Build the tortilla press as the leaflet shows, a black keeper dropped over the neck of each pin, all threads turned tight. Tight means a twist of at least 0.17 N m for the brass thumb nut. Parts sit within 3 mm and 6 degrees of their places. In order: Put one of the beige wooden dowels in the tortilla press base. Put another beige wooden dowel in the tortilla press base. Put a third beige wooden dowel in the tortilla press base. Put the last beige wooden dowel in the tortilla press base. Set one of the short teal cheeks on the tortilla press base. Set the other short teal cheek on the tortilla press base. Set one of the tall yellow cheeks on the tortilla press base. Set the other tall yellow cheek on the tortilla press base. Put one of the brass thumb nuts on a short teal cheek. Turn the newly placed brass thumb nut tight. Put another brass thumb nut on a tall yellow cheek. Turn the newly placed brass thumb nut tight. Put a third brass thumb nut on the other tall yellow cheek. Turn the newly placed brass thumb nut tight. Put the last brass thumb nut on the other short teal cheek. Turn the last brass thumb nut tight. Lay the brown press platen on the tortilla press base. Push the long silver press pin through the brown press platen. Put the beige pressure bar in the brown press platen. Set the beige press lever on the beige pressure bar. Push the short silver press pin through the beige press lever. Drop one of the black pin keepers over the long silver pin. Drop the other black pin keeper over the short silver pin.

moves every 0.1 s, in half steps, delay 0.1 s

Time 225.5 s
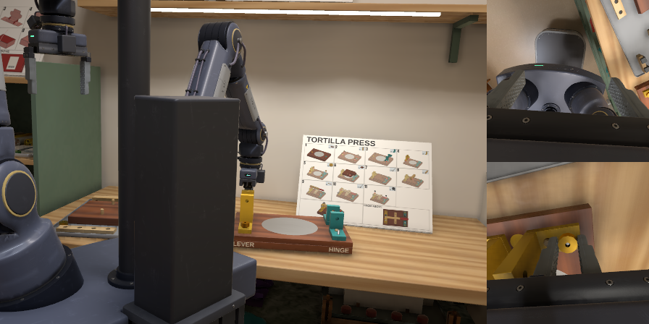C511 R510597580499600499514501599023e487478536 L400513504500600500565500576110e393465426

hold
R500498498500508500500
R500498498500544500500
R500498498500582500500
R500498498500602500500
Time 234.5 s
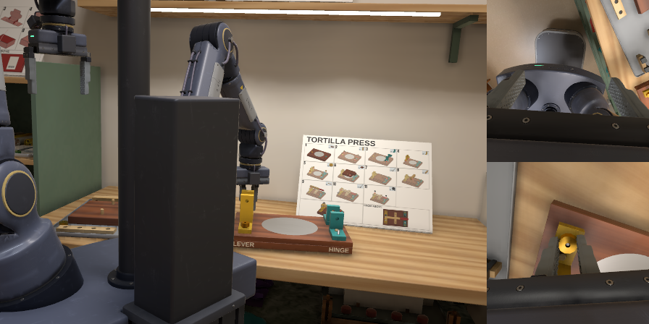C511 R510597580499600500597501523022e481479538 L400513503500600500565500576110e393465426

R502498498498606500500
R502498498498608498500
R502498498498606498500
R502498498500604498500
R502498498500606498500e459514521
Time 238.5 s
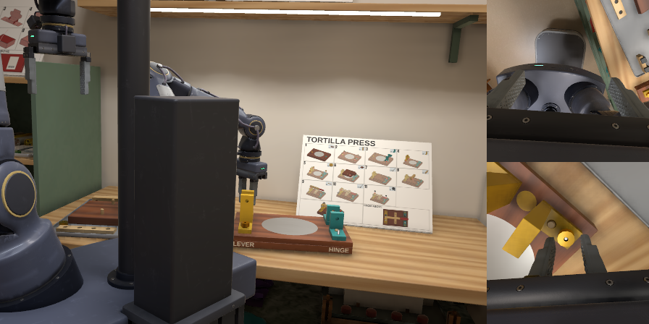C511 R509592580499600499432500573033e441505558 L400513503500600500565500576110e393466426

R494494499500462500500
R494494499500462500500
R494494499502460500500
R494494499502460500500
R492496500500460500500e501490494
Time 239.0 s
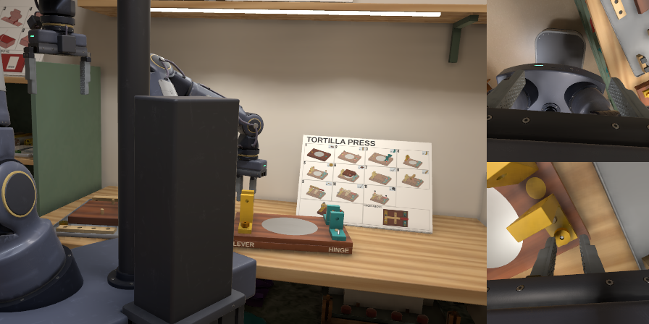C511 R508591580499600500410500544030e442500555 L400513504500600500565500576110e393466426

R494496501500462500500
R494496499500462500500
R494494499500462500500
R492494500500462500500
R492494500500460500500
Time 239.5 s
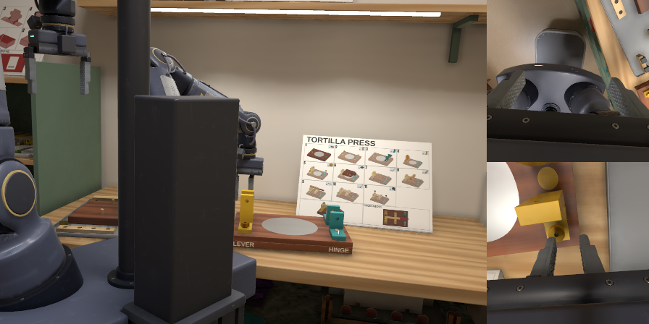C511 R506590581500600499400500509030e443496552 L400513504500600500565500576110e393465426

R494494499502462500500
R494494499502462500500
R494496499500462500500
R492496500500462500500
R494494501500462500500e506490491
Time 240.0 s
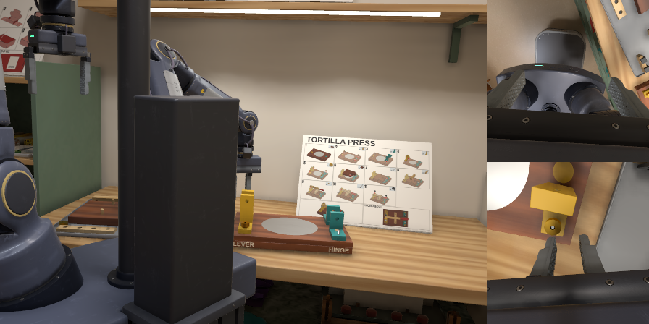C511 R504589582500600499404500474030e445492549 L400513504500600500565500576110e393465426

R494494499500462500500
R494494499500462502500
R492494500500460502500
R494496501500460500500
R494496499502460500500
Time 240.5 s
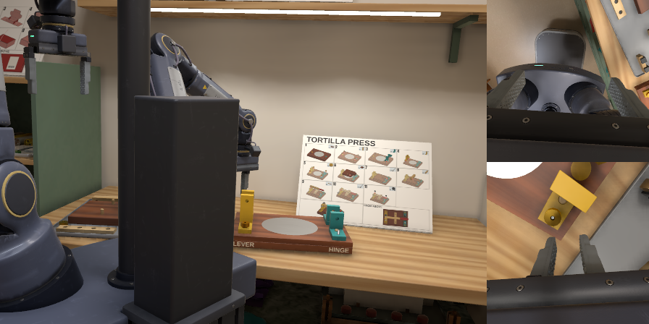C511 R502588582500600499419499441030e448488546 L400513504500600500565500576110e393466426

R492494500502462500500
R494494499500464500500
R494494499500462500500
R494496499500462500500e507490492
R492496500500462500500
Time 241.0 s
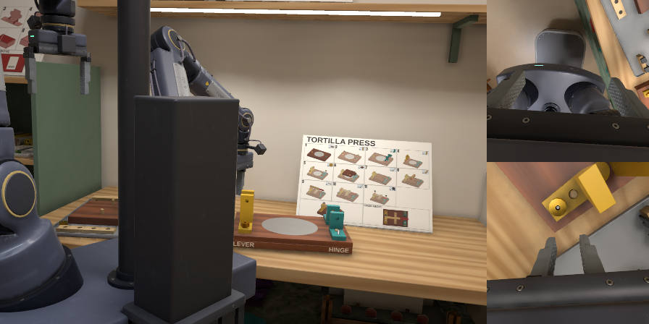C511 R500587583500600500445500416030e451484542 L400513504500600500565500576110e393466426

R492494502500460500500
R494494501500460500500
R494494499502462500500
R494494499502462500500
R494494499500462500500
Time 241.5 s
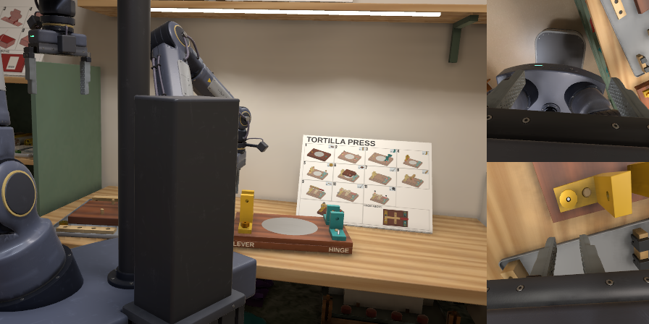C511 R498587584500600500479500402030e454481540 L400513504500600500565500576110e393465426

R494496499500462500500
R492496500500462500500
R492494500500462500500
R494494499500462500500
R494494499500462500500
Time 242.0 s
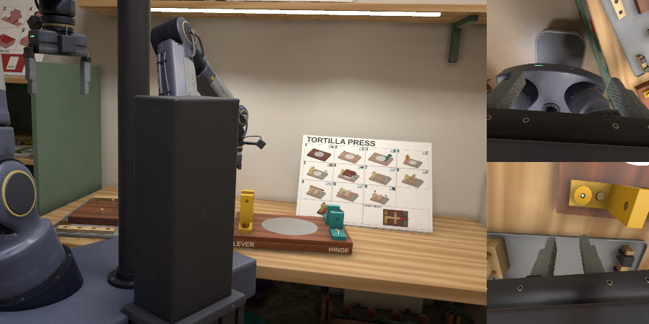C511 R496586585500600500514500401030e458478537 L400513504500600500565500576110e393465426

R494494499502460500500
R492494500502460500500
R494494499500462500500
R494496499500462500500
R494496499500462500500e509496496
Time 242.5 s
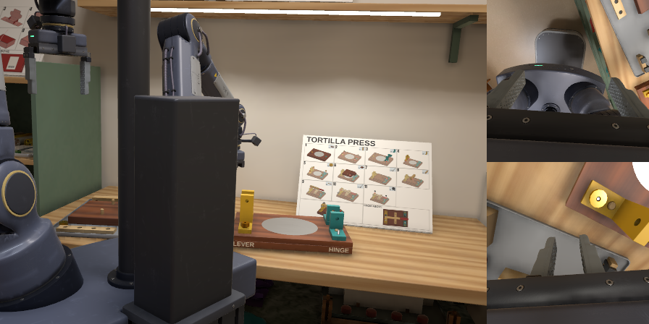C511 R495585585500600500549500413030e462476534 L400513504500600500565500576110e393465426

R492494500500462500500
R492494500500462500500
R494494499500462502500
R496494499500462502500
R494494499500462500500
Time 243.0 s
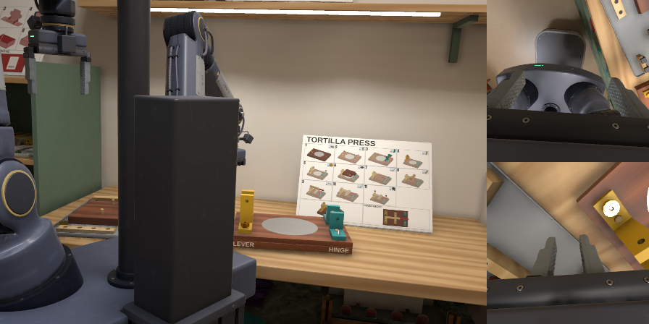C511 R493584586499600500577501436030e466474533 L400513504500600500565500576110e393465426

R492494500502462500500
R492494500502462500500
R494496499500462500500
R494496499500462500500
R494494499500462500500
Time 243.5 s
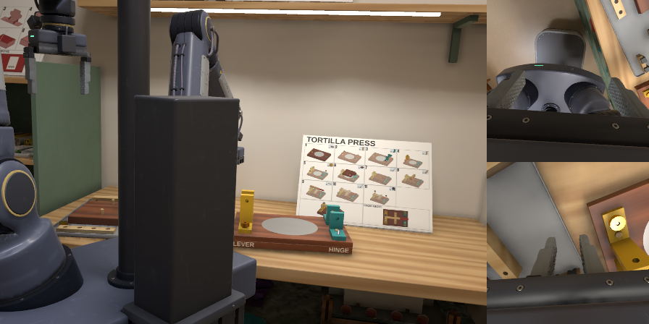C511 R491583587499600500594501467030e469473531 L400513504500600500565500576110e393465426

R494494499500460500500
R494494499500462500500
R494494499502462500500
R494494499502462500500
R492496500500460500500
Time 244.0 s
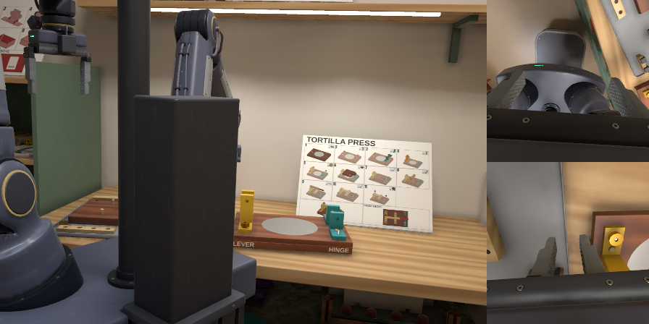C511 R489582587499600501600501503030e473473530 L400513504500600500565500576110e393465426

R492496500500460500500
R492494500500462500500
R494494499500464500500
R494494499500462500500
R494494499502460500500
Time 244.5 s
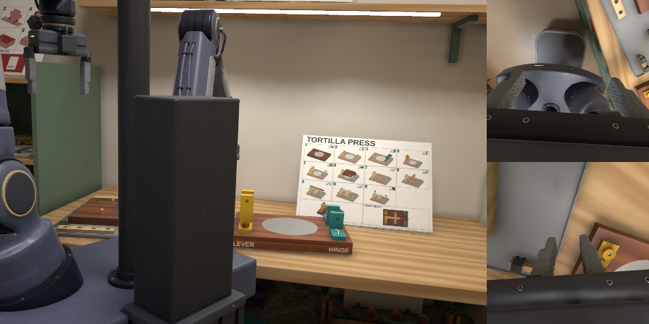C511 R487581588499600500592501538030e475472529 L400513504500600500565500576110e393465426

R493494497502462500500
R493494497500462500500
R494496499500462500500
R492496502500462500500
R494494499500462500500
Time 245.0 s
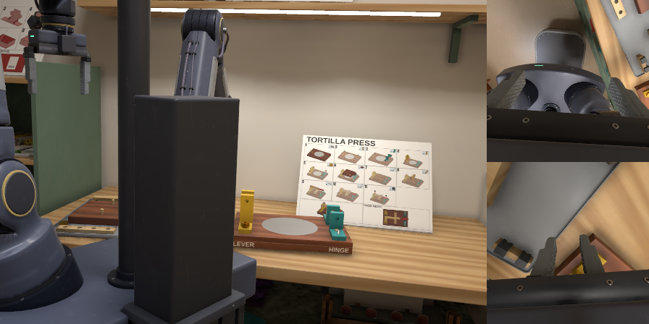C511 R485581589499600500573500569030e477472528 L400513504500600500565500576110e393465426

R494494499500462500500
R494494499500462500500
R492494500500460500500
R494494499502462500500
R494496499502462502500
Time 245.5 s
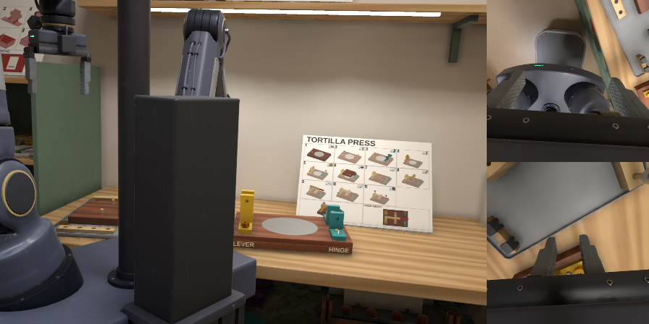C511 R483579589499600500543501590030e478472528 L400513504500600500565500576110e393465426

R493496497500462502500
R492494500500460500500
R494494499500464500500
R496496499500478500500
hold
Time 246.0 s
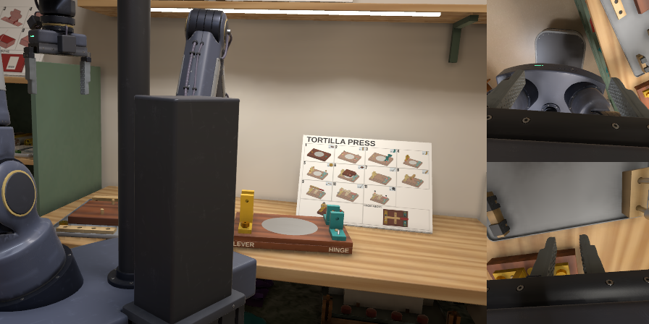C511 R481579590499600499511501599030e479472528 L400513504500600500565500576110e393465426

hold
hold
hold
hold
R499496494
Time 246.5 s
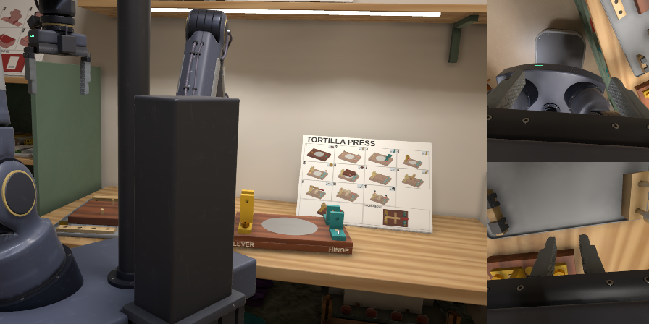C511 R481579590499600499510501600030e479472528 L400513504500600500565500576110e393465426

hold
hold
hold
hold
R498498498502484500500
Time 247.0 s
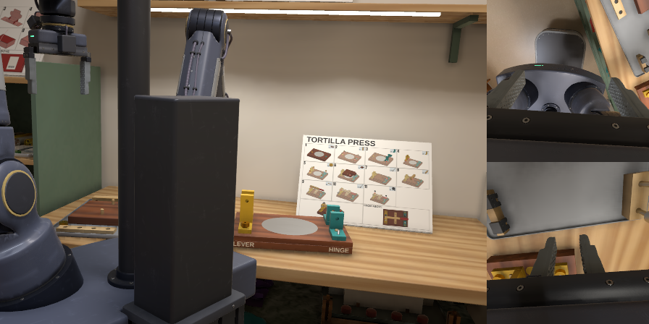C511 R481579590499600499510501600030e479472528 L400513504500600500565500576110e393465426

R496496499502468500500
R494494499500460500500
R494494499500460500500
R494496499500462500500
R494494499500462500500
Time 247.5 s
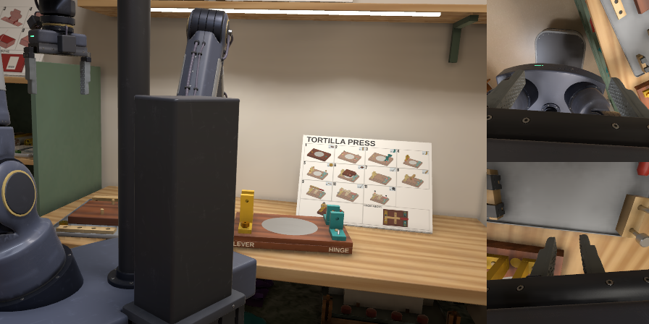C511 R480578590499600500480500598030e480472528 L400513504500600500565500576110e393465426

R492494500502460500500
R491494498502462500500
R493494497500462500500
R494496499500460500500
R494496499500462500500e494502501
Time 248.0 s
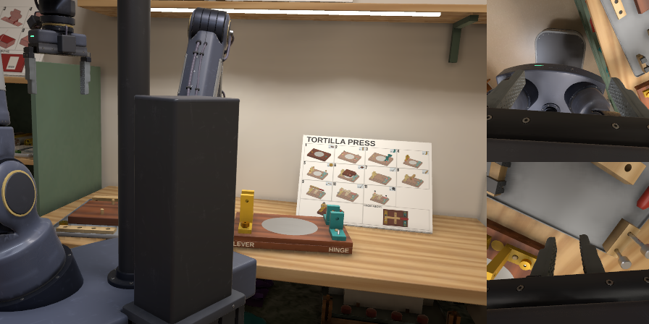C511 R478577591499600500446500584030e480472527 L400513504500600500565500576110e393465426

R494494499500462500500
R494494499500462500500
R494494501502462500500
R492494500502462500500
R494494499500464500500
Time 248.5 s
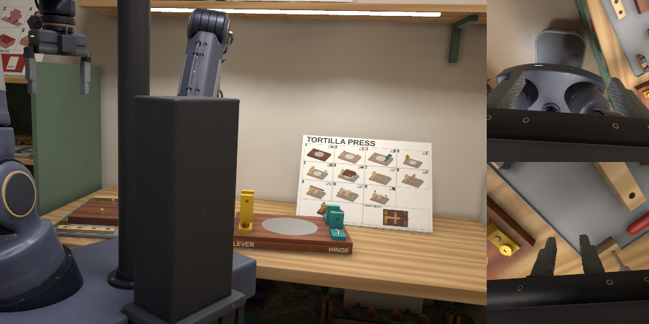C511 R476576592500600500420500560030e480472528 L400513504500600500565500576110e393466426

R496496499500472500500
R498496498500478500500
hold
hold
R499498496
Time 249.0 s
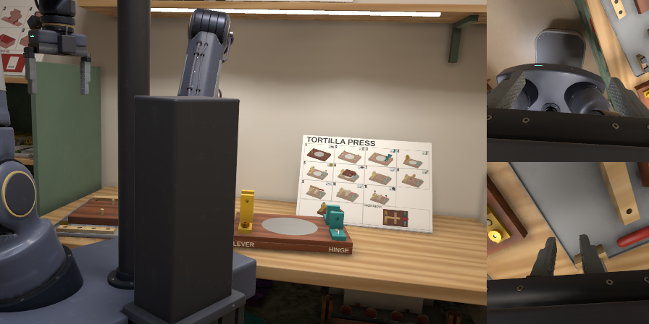C511 R475576592500600499410500543030e480473528 L400513504500600500565500576110e393466426

hold
B501500500
B508504502
B521512504
B534519506
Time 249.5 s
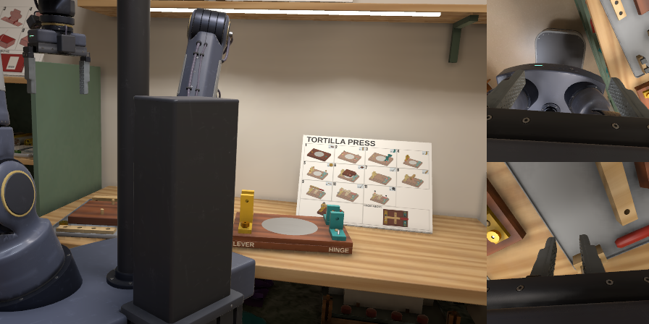C511 R473576592499600499410500543030e479473528 L399513504500600500565500576110e392466427

B544524508
R494500501500498500500 B545525509
B541523508
B531517506
B518509503
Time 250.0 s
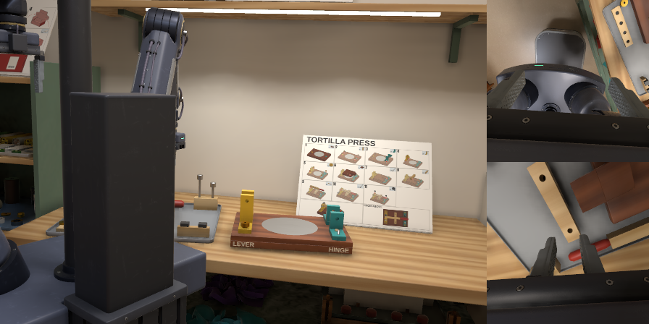C511 R443576598500600499408500539030e453473533 L371513507500600500563500578110e369466430

hold
R507498496
hold
hold
hold
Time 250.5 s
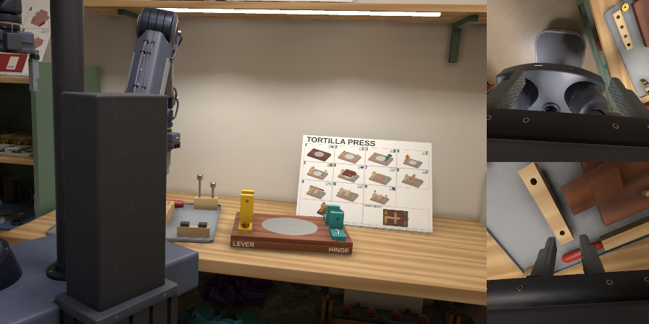C511 R441576598499600499408499539030e448472534 L369513508500600500563500578110e364466430

hold
hold
hold
hold
R499494496500500500504
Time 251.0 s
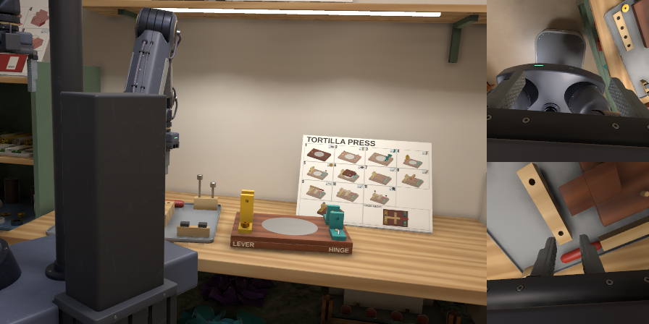C511 R440576599499600499408500539030e448473535 L369513508500600500563500578110e364466430

R501480496
R501462496
R500448498
R500442498
R502448498
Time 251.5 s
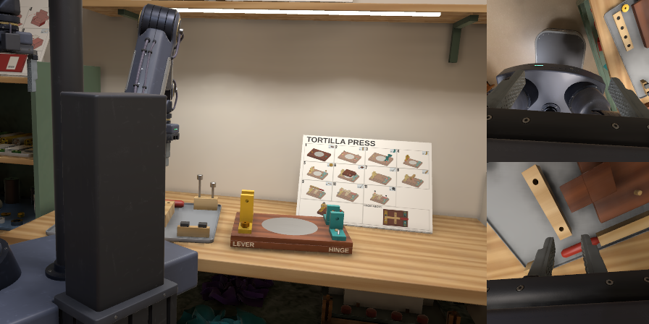C511 R440567599499600500408500539034e450471531 L369513508500600500563500578110e364466430

R501460496
R499478496
R500490498
hold
hold
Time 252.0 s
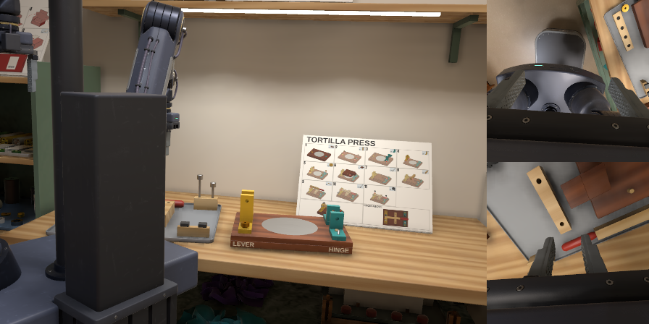C511 R440560599499600499408500539034e452470528 L369513508500600500563500578110e364466430

hold
R495502495
R485512495499498496500
R468524493498496492500
R448536488500492490500e483508524
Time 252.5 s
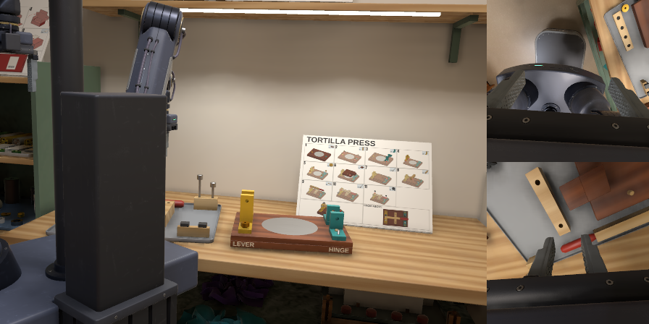C511 R438563598501600499408502538034e452470529 L369513508500600500563500578110e364466430

R431548484499490488500e480510531
R419560476499488488500e474516540
R407566469500486490500e470520543
R399568458502484491500e469522545
R390572446503480495500e470526549
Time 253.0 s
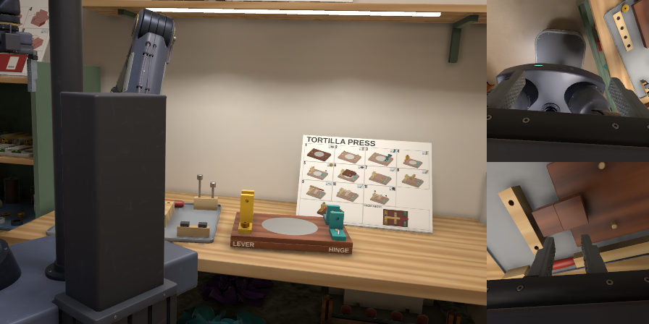C511 R417578593512599499405512528034e445474538 L369513508500600500563500578110e364466430

R393568437502480502500e471528547
R394562426502482508500e473532547
R399552421500482510500e474530542
R412540425499484513500e479530537
R426532430497488513500e482528530
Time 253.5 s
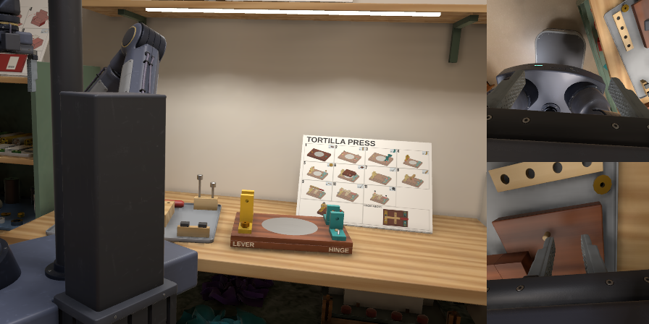C511 R389595575509600502401508511034e437482550 L369513508500600500563500578110e364465430

R443520443497492513500e489522523
R460512457498494511500e494516518
R478506474499496506500
R491500488498498502500
hold
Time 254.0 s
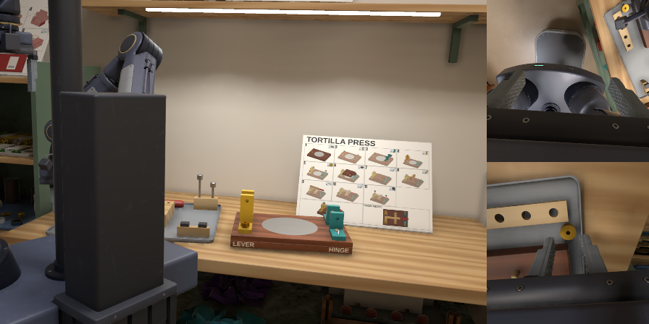C511 R378599564500600500400500505034e434487556 L369513508500600500563500578110e364466430

hold
hold
hold
hold
R502500500
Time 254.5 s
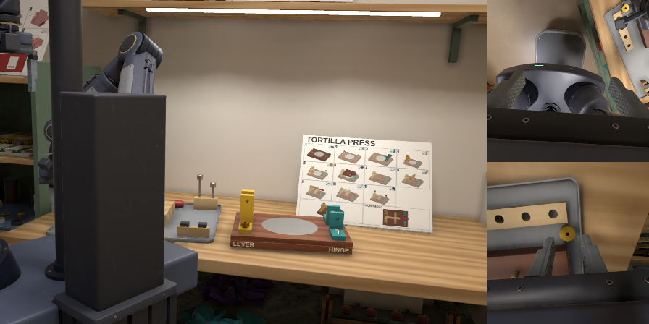C511 R378599564500600500400500504034e434487556 L369513508500600500563500578110e364466430

hold
hold
R500500498
R502516498
R502532498502502502500
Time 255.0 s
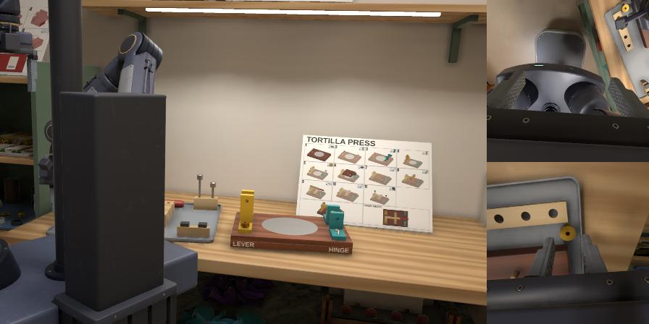C511 R378600564500600500400500505034e434487556 L369513508500600500563500578110e364466430

R500536498
R500532498
R502518498
hold
R502498498
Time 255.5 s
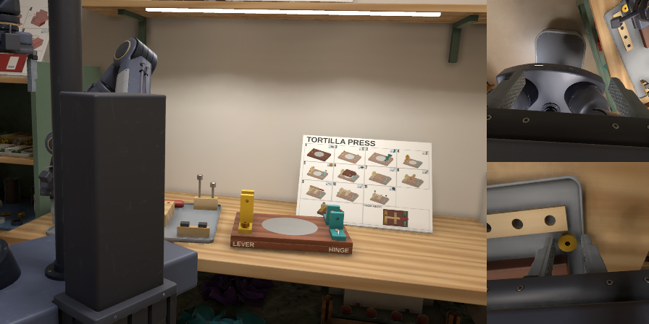C511 R378608564500600500400499505034e430490559 L369513508500600500563500578110e364466430

R502498498500500500466
hold
hold
hold
hold
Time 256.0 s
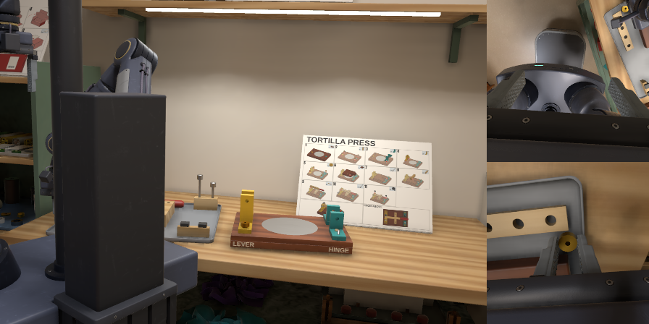C511 R378607564500600500400500505024e430490559 L369513508500600500563500578110e364466430

hold
hold
hold
R502480498500504500500
R506460499500508500500
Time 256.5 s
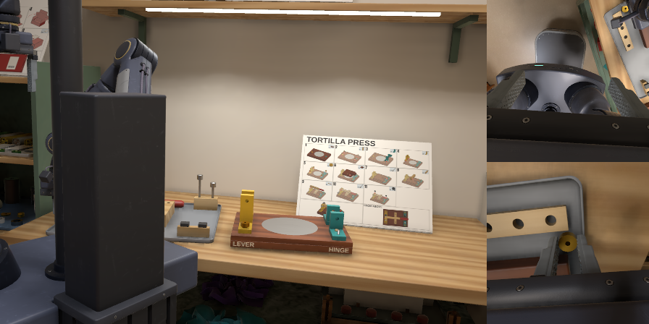C511 R378607564500600500400500506024e430490559 L369513508500600500563500578110e364466430

R513458501500518500500
R520464506500530500500
R522466508500536500500
R522466508500538500500
R524466507500538500500
